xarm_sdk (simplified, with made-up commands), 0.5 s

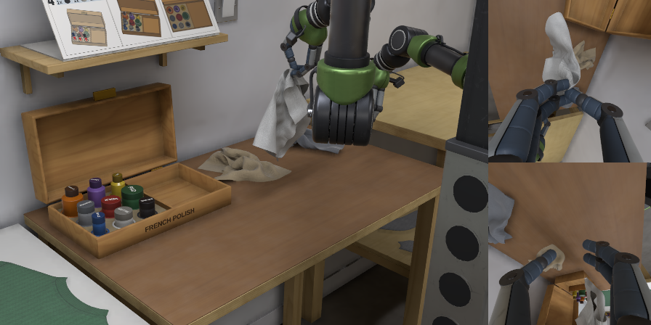R 426 -243 1002, 17 29 -94, -94 34 -7, 40, tips 0 -29 146, 12 28 147, -12 28 147. L 437 -11 1162, 42 -7 -91, 90 20 40, 0, tips 0 2 140, 12 -7 145, -12 -2 142. Base. Camera -591 1001 1527, 71 -59 -39, -64 -77 1
right.set_servo_cartesian([426.1, -242.7, 1002.3, -175.8, 19.1, -108.4])
right.set_gripper_position(269)
right.move_thumb(0.0, -29.1, 145.7)
right.move_index(11.5, 27.8, 147.2)
right.move_middle(-11.5, 28.1, 147.0)
left.set_servo_cartesian([436.6, -11.1, 1161.8, 156.3, 8.4, 99.0])
left.set_gripper_position(0)
left.move_thumb(0.0, 1.6, 139.6)
left.move_index(11.5, -7.4, 144.9)
left.move_middle(-11.5, -1.8, 142.5)
base.move(0.0, 0.0, 0.0)

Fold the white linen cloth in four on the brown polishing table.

right.set_servo_cartesian([425.9, -244.4, 1002.0, -175.8, 19.1, -108.4])
right.set_gripper_position(270)
right.move_thumb(0.0, -29.3, 145.8)
right.move_index(11.5, 27.9, 147.1)
right.move_middle(-11.5, 28.2, 146.9)
left.set_servo_cartesian([436.5, -12.9, 1161.9, 156.3, 8.3, 99.0])
left.move_thumb(0.0, -14.5, 129.9)
left.move_index(11.5, 12.5, 134.8)
left.move_middle(-11.5, 9.9, 135.7)
base.move(-1.1, -121.6, 0.1)
